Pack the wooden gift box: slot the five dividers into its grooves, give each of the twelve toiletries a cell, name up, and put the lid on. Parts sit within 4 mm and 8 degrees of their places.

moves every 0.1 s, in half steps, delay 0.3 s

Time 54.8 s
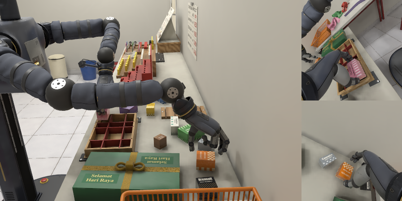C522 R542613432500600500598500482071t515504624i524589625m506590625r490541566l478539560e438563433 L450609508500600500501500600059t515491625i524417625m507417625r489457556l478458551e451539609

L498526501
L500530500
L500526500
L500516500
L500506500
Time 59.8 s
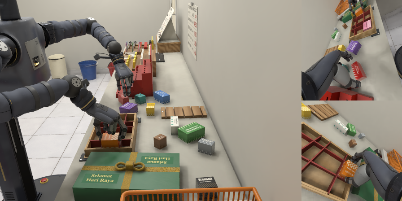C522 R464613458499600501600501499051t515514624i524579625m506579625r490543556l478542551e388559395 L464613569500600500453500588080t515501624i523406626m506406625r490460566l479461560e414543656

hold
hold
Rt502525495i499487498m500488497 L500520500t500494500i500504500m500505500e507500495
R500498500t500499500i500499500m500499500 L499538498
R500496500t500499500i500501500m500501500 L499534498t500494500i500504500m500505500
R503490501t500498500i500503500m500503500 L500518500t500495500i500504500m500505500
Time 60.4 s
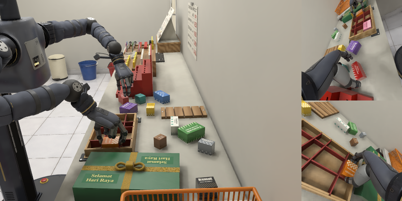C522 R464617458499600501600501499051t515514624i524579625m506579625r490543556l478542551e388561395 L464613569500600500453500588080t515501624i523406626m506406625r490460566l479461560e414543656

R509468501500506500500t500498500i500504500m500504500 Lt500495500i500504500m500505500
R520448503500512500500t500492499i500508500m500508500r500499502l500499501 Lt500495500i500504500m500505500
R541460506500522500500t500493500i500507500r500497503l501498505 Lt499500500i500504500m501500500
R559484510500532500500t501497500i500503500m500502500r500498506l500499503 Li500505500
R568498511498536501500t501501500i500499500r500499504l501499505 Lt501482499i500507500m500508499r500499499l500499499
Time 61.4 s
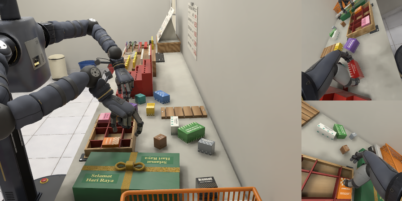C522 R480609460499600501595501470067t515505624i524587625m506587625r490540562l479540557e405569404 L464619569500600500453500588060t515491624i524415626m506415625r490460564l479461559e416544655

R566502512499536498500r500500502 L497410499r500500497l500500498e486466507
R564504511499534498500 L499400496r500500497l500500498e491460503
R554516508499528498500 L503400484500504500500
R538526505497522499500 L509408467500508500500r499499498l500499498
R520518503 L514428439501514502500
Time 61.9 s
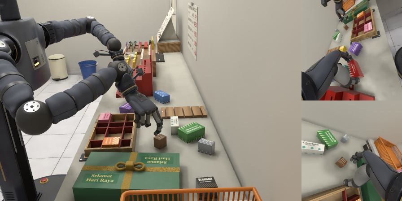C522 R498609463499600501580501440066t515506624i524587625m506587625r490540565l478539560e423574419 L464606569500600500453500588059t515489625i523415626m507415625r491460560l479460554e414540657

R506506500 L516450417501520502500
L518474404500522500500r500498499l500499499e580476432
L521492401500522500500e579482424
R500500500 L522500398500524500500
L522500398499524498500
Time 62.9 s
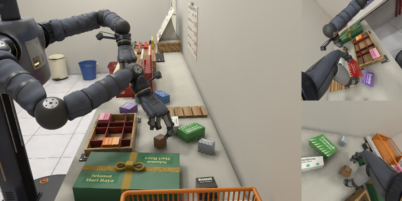C522 R507613464500600499569500428066t515506624i524587625m506587625r490540566l479539560e430576428 L473584529500600501484499599059t515489625i523415626m507415625r490458556l478458551e443530627

L510582458499510498500e517546453
L504582482e510540475
L500568496
L500540500
hold
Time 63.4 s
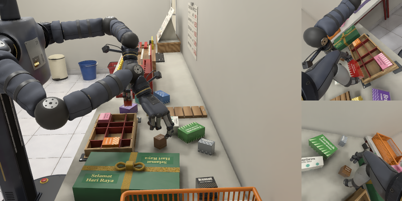C522 R507613464500600500569500428066t515506624i524587625m506587625r490540566l479539560e430576428 L477594510500600501500499600059t515489625i523415626m507415625r490458556l478458551e452539606

hold
hold
Rt500505500i500496500m500496500 L499512503
Rt500506500i500495500m500495500 L499524503502500499500
Ri500495500m500495500 L501526502
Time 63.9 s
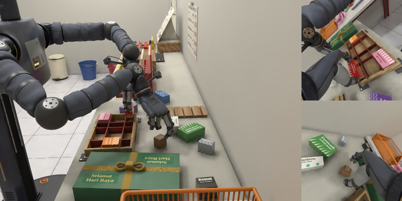C522 R507613464500600500569500428066t515506624i524587625m506587625r490540566l479539560e430576428 L477606508500600500500500600059t515489625i523415626m507415625r490458556l478458551e452544605

Rt500501500i500499500m501500500 L500522500
Rt500512499i500494500m500494499r500500499l500500499 L500526500
Rt500503500i500497500m500497500r500500501 L500532500
Rt500512499i499493500m500493499r500500499 L500526500
Rt500496500i500501500m500501500r500500501l501500500 L500516500
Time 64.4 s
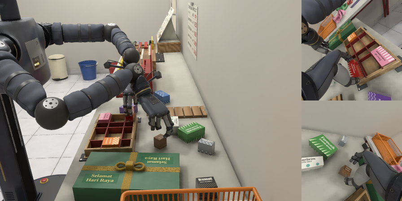C522 R507613464500600500569500428056t515512624i524582625m506582625r490540566l479539560e430576428 L477612508500600501500499600059t515489625i523415626m507415625r490458556l478458551e452547605

hold
hold
hold
hold
R500520500500502500500t500504500i500496500m500496500 Lt503463492i499519498m499519496
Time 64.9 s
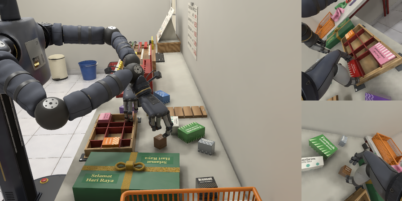C522 R507613464500600500569500428047t515517624i523578625m506579625r490540566l479539559e430576428 L477617508500600501500499600059t515489625i523415626m507415625r490458556l478458551e452550604

R499540498t500505500i500495500 L498498501t501487499i500507500m500507499
R498536501i500495500m500496500 L500496500t500501500i500499500m500499500
R498518501t500504500i500495500m500496500 L500488500t500502500i500498500m500498500
Rt500503500i500495500m500496500 L500460500t500502500i500496500m500497500e500472506
R500500500t500503500i500495500m500496500 L499430503t500503499i500496500m500496500e501454508
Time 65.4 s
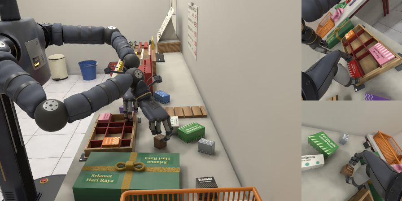C522 R507618463500600500569500427043t515518624i524575625m506576625r490540566l479539559e429578429 L477617508500600501500499600061t516491625i524415626m507415625r490458556l478458551e452550604

Rt500503500i500495500m500496500 L502408510500498500500t500510499i500491500m500491500r500500503l500501501e498448518
Rt499503500i500495500m500496500 L502402523500492500500t500507500i500494500m500494500r500501504l501502505e492448531
Rt499503500i500495500m500496500 L507414548500484500500t500503500i500499500m500499500r500500505l500501504e483448551
Rt500500501i500497500m500496500 L511436575500476500500t500498500i500503500m500503500r500500504l500501503e472456570
R498496501t500499500i500500499m500496500 L514464595501470502500i500503500r500500503l500500502e463474584
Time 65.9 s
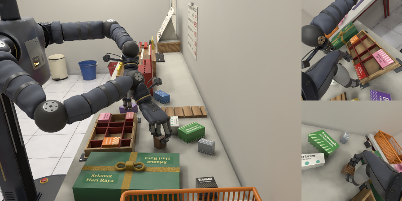C522 R507619463500600500569500427032t516522624i524568625m506570625r490540566l479539559e428578429 L477601510501600501499499600077t515499624i524406626m507407625r490458558l478459552e452542606

R500486500t501509498i499495498m500498499r500500499 L515482603499468503500e455478587
R497460503502498499500t502528492i498487496m500491496r500500497l500500498e506480493 L513498606498468501500r500500502l501500502
R492432507502494499500t505541483i497480493m499484492e508470488 L513500606500466500500
R478424521500482500500t505543480i497477491m499481491r500500497l500500497 L513500606502466499500l500500502
R463436537500472500500i497475491m499480491r500500497 L513506606501466502500r500501501
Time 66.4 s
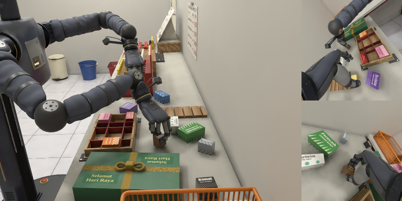C522 R507618464500600500569500427028t515523624i524565625m506566625r490540566l479539559e429578429 L480589532500600500474500597075t515498624i524408626m507408625r490458563l478460557e444532625

R453462547500464500500r500500497l501501498 L514520601501468502500
R450484548500462500500r500500497l501501498 L515542593500472500500r500501501
R450498548501462502500t506542480i495476490m500479490r500500497l500501498 L510568567500480500500r500501501
R451502548501462502500 L504588541502486499500e486528514
R450502548501462502500t507542480r500501498l500500498e489500487 L502588518l501501501e502526499
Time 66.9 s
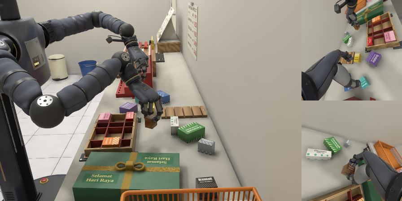C522 R498602472501600500583500445025t514526624i525564626m506566625r490540561l479540555e428573425 L484592560500600500446500584075t515498624i524408626m507408625r490459565l478460559e429532645

R450500548500462500500 L502572506e506526498
R451500548500462500500r500501498l500501498 L500542500500500500500e508516493
R451506548501462502500
R460516540501468502500 L500500500
R469524531500478500500t507542480r499502499
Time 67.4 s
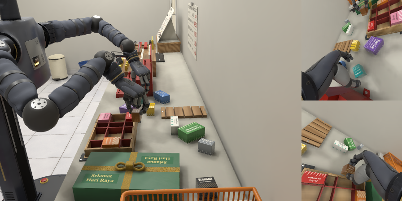C522 R485602485500600500597500478025t514526624i523565626m508566625r490541558l479541552e425573421 L485612568500600500439500579075t515498624i524408626m507408625r490460566l479461560e425540649

R483518517500488500500
hold
hold
hold
R501510497504508499500 Lt500493500i500504500m500505500
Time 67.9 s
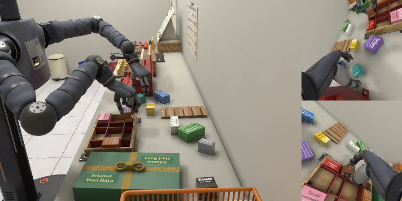C522 R477606494500600499600500499025t514526624i523565626m508566625r490542556l478542551e423576420 L486613568500600500439500579075t515498624i524408626m507408625r490460566l479461560e425541649

R503518497504516499500
R501518497502512499500 Lt500494500i500504500m500505500
R502512499t508542480 Li500504500m500504500
R500514500 Li500499500m500501500
R500520500 Lt500491500i500503500m500504499r500500499l500499499
R500526500 Lt500499501i500502500m500501500r499500500
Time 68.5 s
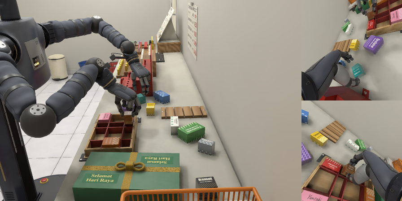C522 R477609493501600501600500492025t514526624i523565626m508566625r490543556l478542551e422578421 L486613568500600500439500579064t516492624i523412626m507413625r490460566l479461560e425541649

R500528500 Lt500501500r499500500
R498524501 Lr500500501
R498514501 Ll500501501
R500506500
hold
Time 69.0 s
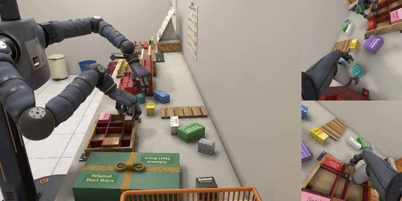C522 R477614493501600501600500492025t516526624i523565626m508565624r490543556l478542551e420580421 L486613568500600500439500579057t515488625i523415626m506417625r490460566l479460559e425541649

hold
R500500500t503524493i499487496m498490496 L502522499t500494500i500504500m500505500
R500498500t499500500i500499500m500499500 L502540499
R500496500t500499500i500501500m500501500 L500536500i500504500m500505500
R504490499t500498500i499503500m501503500 L500516500t500496500i500505500m500505500
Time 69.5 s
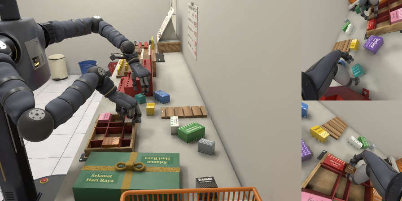C522 R477617493501600501600499492025t516525624i523565626m508565624r490543556l478542551e420581421 L486613568500600500439500579059t515490624i523416626m506416625r490460567l478461560e425541649

R516472490500504500500t500498500i499504500m501504500 Lt500496500i500505500m500505500
R533456479500508500500t500494500i500508500m500508500r500499502l500499501e516472498 L500500500i500505500m500505500
R560464465500512500500t500487499i500515499m499515500r501497503l500500503e519470499 L500500500t500497500i500506500m500505500
R583482452500518500500t500484499i501517499m498517500r500498506l500499504 Lt499496500i500506500m500502500
R591494447500520500500t499490500i500512500r500499504 Lt500501500i500503500m500500499
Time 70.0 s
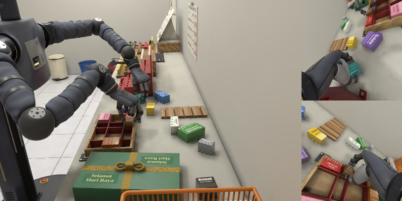C522 R479613492501600501599500490034t516520625i523569626m509569625r490543556l478542551e421580421 L486619568500600500439500579043t515482624i523424626m506425626r490460567l478461560e426544648

R593498445500520500500m499505500r500500503l501497504 Lt501484497i499508498m500508497r500500498l500499498
R593498445500520500500r500500502l501498503 L500498500t503466490i498516495m499517494r500500497l501500497
R591500447497518499500t500501500r500500502l501499503 L500490500t505454482i498522493m499522492r500500497l501499497
R593500446497520499500r500500502e531480527 L499462496i498522493r500500497l501499497
R593500446499520498500r500500502 L494436489t505455481i498523493m499522492r500500497
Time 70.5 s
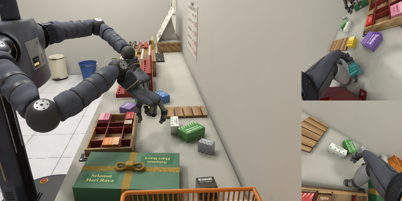C522 R499609480500600501597500475067t515506624i523587626m507587625r490540562l478540556e426575423 L486619568500600500439500579039t515482624i523428626m507427625r490460566l478461560e426544648

R593498445499520498500r500500502l500500501 L482428464500496500500r500500497l500500498
R593500445499520498500 L471436438500492500500r500500497l500500498
R595502446499520498500 L464458419500492500500e530476472
R591506447497518499500 L459482411500490500500r500499497l500499498e544482456
R574516458497516499500 L455494408501490502500e550496445
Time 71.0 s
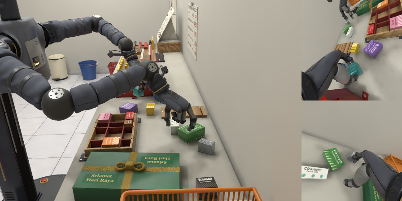C522 R527609464500600501590501456066t515506624i523587626m507587625r490540565l479539559e434570431 L483606563500600500437500578036t515480624i524428625m506428625r490460561l479460555e426539648

R553524470497512499500 L455498406500488500500e553504440
R528520483 L453500407500486500500r500499498l500499498
L455500406498484501500
L455500408498478501500
L456500410500472500500m499523490r499498499e550508398
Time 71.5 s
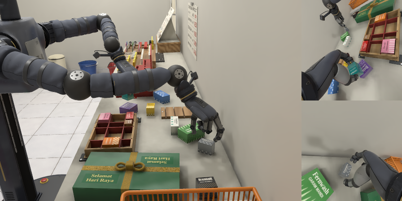C522 R546613453499600501583502444066t515506624i523587626m507587625r490540566l479539560e446563450 L472602539500600501430500571036t516479624i524428625m506428625r490459558l478459552e437536636

R500500500 L463498422500468500500
L469500435500464500500
L473500444500464500500
L475500450500464500500
L475500450500464500500
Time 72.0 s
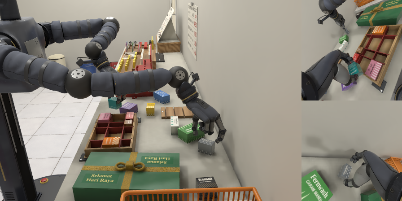C522 R547613452499600500583500444066t515506624i523587626m507587625r490540566l479539560e446562452 L461602516500600500414500552036t516480624i523428625m505428625r490457556l478458551e451539611

L474500448500466500500
L477502449500466500500
L476506451500466500500
L478514459502472499500e489542425
L484522469501478497500e488558449
